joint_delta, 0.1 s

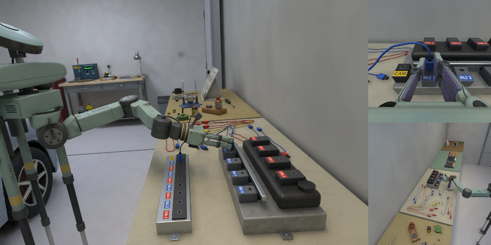R joints -51 99 92 102 155 66 -88, 959 69 116, 92 26 -28, 28 -96 1, 18. Torso joints 592. Base. Camera 1068 -760 447, -29 91 -29, 96 28 -8

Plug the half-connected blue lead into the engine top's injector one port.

R507483513485498496503482 B500500500
